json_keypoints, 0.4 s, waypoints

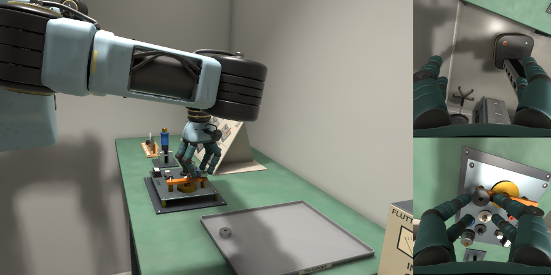R 457 -41 75, 1 1 -100, -100 4 -1, 31, tips 18 -24 131, 19 23 131, -19 23 131, -19 -23 131. L 281 382 273, 0 0 -100, 0 -100 0, 112, tips 19 66 131, 19 -66 131, -19 -66 131, -19 66 131. Base. Camera 11 -693 373, 57 78 -26, 81 -58 2
{"right": {"points": [456.2, -43.2, 195.0, 482.6, -42.5, 75.1, 431.4, -40.4, 74.8], "thumb": [18.4, -24.1, 130.5], "index": [18.6, 23.4, 130.6], "middle": [-18.6, 23.0, 130.9], "ring": [-18.6, -23.1, 130.9]}, "left": {"points": [281.5, 382.6, 393.2, 281.4, 316.6, 273.2, 281.2, 448.3, 273.1], "thumb": [18.6, 66.1, 131.0], "index": [18.6, -66.1, 131.0], "middle": [-18.6, -66.1, 131.0], "ring": [-18.6, 66.1, 131.0]}, "base": [0.0, 0.0, 0.000]}

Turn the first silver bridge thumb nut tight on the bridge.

{"right": {"points": [442.2, -53.1, 195.2, 452.5, -28.7, 75.4, 427.9, -73.6, 75.1], "thumb": [18.4, -24.0, 130.6], "index": [18.6, 23.1, 130.6], "middle": [-18.6, 22.8, 130.7], "ring": [-18.6, -23.0, 130.9]}, "left": {"points": [281.6, 382.3, 393.2, 281.4, 316.4, 273.2, 281.2, 448.1, 273.2]}, "base": [-0.1, 0.0, 0.000]}
